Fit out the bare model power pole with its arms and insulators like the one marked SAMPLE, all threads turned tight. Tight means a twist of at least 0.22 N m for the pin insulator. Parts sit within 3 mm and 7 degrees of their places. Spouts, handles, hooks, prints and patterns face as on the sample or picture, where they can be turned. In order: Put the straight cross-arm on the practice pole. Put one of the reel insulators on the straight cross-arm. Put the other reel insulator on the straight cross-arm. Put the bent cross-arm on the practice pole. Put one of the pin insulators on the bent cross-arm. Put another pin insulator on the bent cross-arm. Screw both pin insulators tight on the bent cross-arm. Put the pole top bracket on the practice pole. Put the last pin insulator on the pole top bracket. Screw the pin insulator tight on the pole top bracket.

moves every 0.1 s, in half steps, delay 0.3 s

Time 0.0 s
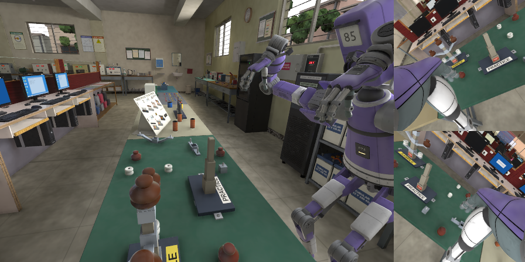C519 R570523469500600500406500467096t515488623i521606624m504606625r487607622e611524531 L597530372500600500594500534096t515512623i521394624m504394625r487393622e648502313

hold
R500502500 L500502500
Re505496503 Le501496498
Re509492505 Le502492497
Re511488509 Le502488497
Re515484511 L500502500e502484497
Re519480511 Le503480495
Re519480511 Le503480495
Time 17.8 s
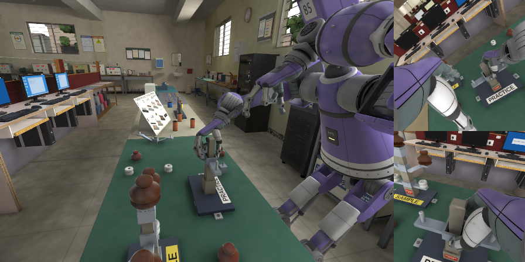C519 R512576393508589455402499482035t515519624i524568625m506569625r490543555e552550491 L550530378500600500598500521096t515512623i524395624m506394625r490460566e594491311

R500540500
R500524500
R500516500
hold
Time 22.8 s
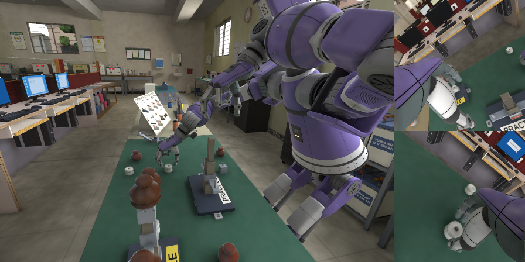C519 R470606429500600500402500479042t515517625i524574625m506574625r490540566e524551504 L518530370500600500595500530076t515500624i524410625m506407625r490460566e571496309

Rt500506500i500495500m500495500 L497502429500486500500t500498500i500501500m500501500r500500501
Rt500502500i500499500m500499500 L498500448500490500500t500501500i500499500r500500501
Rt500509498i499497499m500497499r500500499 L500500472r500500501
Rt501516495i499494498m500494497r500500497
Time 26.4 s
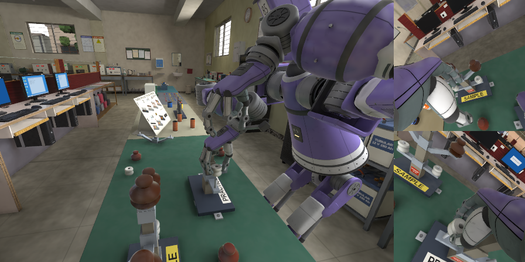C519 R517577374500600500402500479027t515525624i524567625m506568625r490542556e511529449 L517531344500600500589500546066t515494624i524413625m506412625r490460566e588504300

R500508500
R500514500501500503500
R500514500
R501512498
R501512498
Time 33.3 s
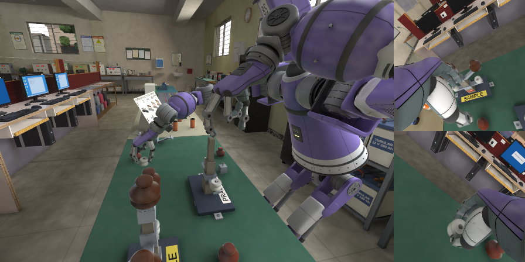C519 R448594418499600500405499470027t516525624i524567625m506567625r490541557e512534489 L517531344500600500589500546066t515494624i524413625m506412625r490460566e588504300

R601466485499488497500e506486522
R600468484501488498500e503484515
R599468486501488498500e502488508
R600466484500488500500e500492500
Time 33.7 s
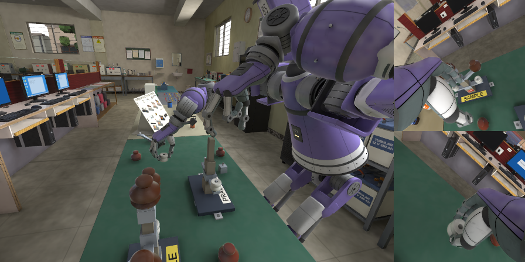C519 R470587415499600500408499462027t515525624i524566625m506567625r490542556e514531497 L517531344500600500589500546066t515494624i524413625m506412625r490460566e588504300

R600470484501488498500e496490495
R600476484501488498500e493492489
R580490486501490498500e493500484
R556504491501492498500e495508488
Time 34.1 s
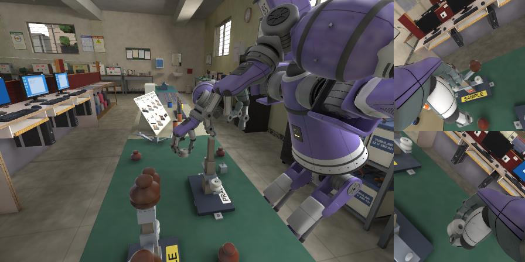C519 R491580412499600500411499454027t515525624i524566625m506567625r490542556e515529500 L517531344500600500589500546066t515494624i524413625m506412625r490460566e588503300

R528508495e498508496
Re499502497
hold
hold
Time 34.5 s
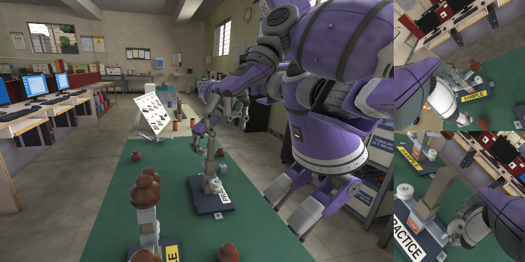C519 R509578409499600500415500447027t515525624i524566625m506567625r490542556e514529497 L517531344500600500589500546066t515494624i524413625m506412625r490460566e588503300

R500500496
R501502494
R500508496
R501512498
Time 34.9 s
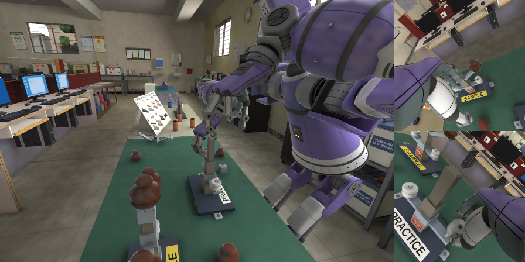C519 R510578409500600500415500447027t515525624i524566625m506567625r490542556e514529497 L517531344500600500589500546066t515494624i524413625m506412625r490460566e588503300

R500512500
R500514500
R499522502
R499530502
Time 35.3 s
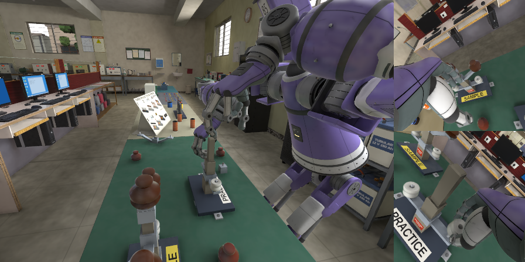C519 R510580408500600500415500447027t515525624i524566625m506567625r490542556e514530496 L517531344500600500589500546066t515494624i524413625m506412625r490460566e588503300

R499532502
R499528502
R499518502
R500512500
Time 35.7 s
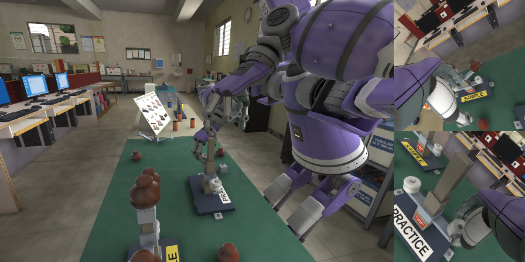C519 R510585409500600501415500447027t515525624i524566625m506567625r490542556e514533496 L517531344500600500589500546066t515494624i524413625m506412625r490460566e588503300

Re498498499
hold
R500500500
hold
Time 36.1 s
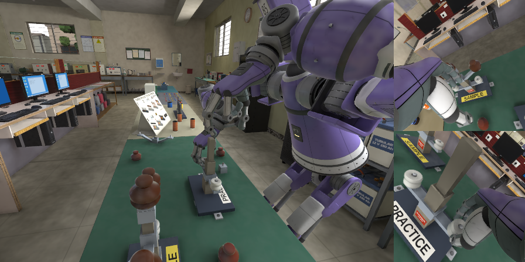C519 R510589409500600500415500447027t515525624i524566625m506567625r490542556e515536496 L517531344500600500589500546066t515494624i524413625m506412625r490460566e588503300

Rt500513497i499494499m500494498r500501500
Rt500504499i499498499m500498499
R500496500t500499500i500501500m500501500r500499500
R500492500t500499500i500501500m500501500r500499500
R500482500t500498500i500502500m500502500
R498464503500504500500t500498500i500502500m500502500
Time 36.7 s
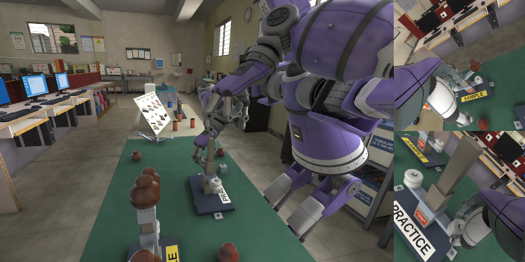C519 R510589409500600500415500447029t515524624i524567625m506568625r490543556e515535496 L517531344500600500589500546066t515494624i524413625m506412625r490460566e588503300

R493452508500508500500t500495500i500506500m500506500r500500502
R482460527498520499500t500493500i500509500m500509500r500499505
R468478546497532498500r500498506e510482534
R461492556497536498500t500497500r500498506
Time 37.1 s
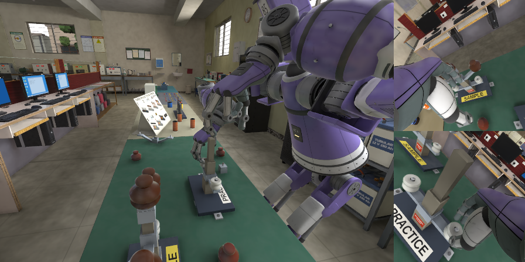C519 R509584409500600500414500449034t515521624i524569625m506570625r490542556e514533496 L517531344500600500589500546066t515494624i524413625m506412625r490460566e588503300

R461502556496536500500r500500505
R460506558496538500500r500500504
R460508558496538500500
R461510556498536499500
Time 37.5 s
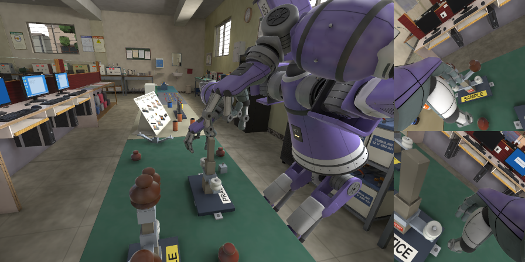C519 R503579419501600498405500469048t515515624i524578625m506578625r490540563e516530502 L517531344500600500589500546066t515494624i524413625m506412625r490460566e588503300

R460510558498536499500e516498528
R461510556496536500500e516496523
R461510556495536501500e517500522
R461510556496538502500e516502521
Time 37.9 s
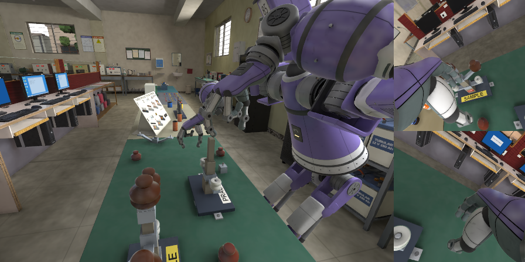C519 R494581431501600495400500496048t515515624i524578625m506579625r490540566e521531510 L517531344500600500589500546066t515494624i524413625m506412625r490460566e588503300

R462510554497536501500e513502517
R461510556497536501500e513504517
R461510556496536502500e511502513
R461510556496536502500e509498512
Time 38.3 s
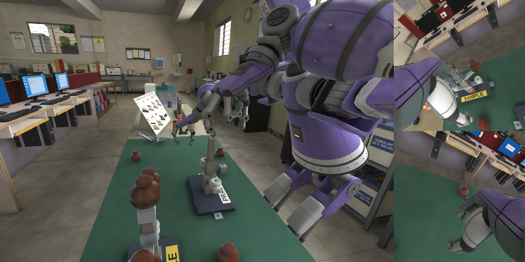C519 R485583443498600491403500524048t515515624i524578625m506579625r490540566e524531515 L517531344500600500589500546066t515494624i524413625m506412625r490460566e588503300

R461510556496536502500
R463510555498536503500
R462510557498538503500
R461510556498538503500
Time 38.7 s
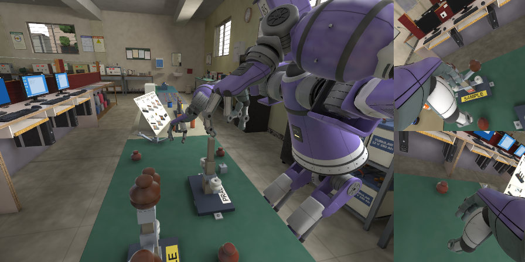C519 R477585455494599489413500549048t515515624i524578625m506579625r490540566e527531519 L517531344500600500589500546066t515494624i524413625m506412625r490460566e588504300

R462510554496536502500
R462510554498536503500
R461510556498538503500
R461510556498538503500e493500492
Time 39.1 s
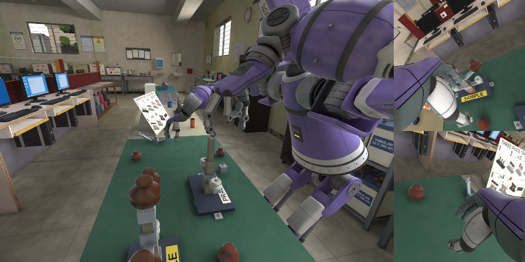C519 R468588467490599489429500571048t515515624i524578625m506579625r490540566e528532520 L517531344500600500589500546066t515494624i524413625m506412625r490460566e588504300

R461510556498536503500e493498492
R462510554500536504500e491502488
R462512554500536504500
R462510554499536506500
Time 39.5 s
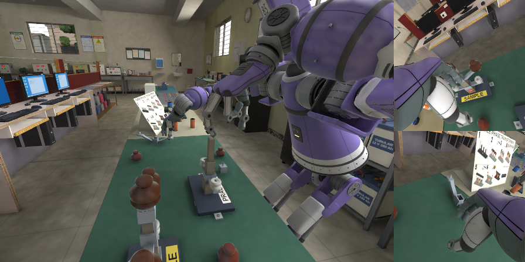C519 R460590479485598491452501588048t515515624i524578625m506579625r490540566e528533519 L517531344500600500589500546066t515494624i524413625m506412625r490460566e588503300

R462508554499536506500
R462508554500536504500
R461510556500538504500
R461510551501536505500
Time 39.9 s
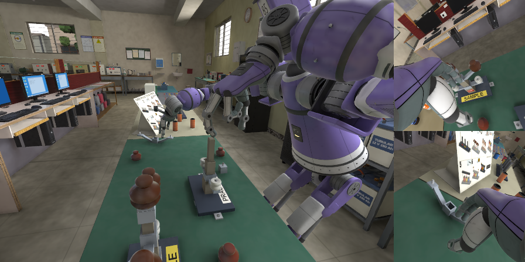C519 R451592491479598495477500597048t515515624i524578625m506579625r490540566e526534516 L517531344500600500589500546066t515494624i524413625m506412625r490460566e588503300

R462510550501534505500
R467508545501530505500
R475506534501524503500
R487502518502514501500
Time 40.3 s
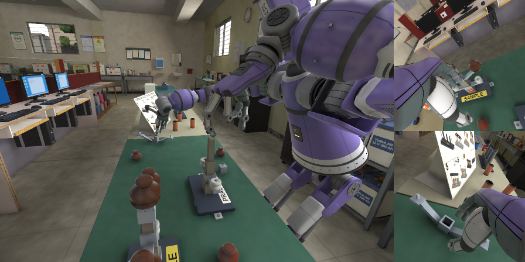C519 R443594503476597501504500600048t515515624i524578625m506579625r490540566e522536510 L517531344500600500589500546066t515494624i524413625m506412625r490460566e588503300

hold
hold
R500500500
R500504500t500503500i500497500m500497500 L500504500
